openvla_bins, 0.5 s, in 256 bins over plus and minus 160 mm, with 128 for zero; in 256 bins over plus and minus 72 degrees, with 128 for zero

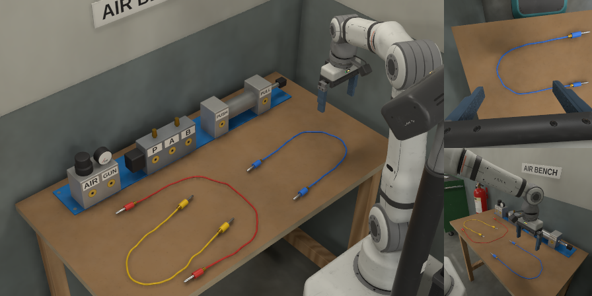R 319 -136 1895, -1 77 64, -77 41 -50, 110. Base. Camera 1314, 1 -77 -64

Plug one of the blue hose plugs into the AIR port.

128 155 151 128 128 128 255 128 128 128
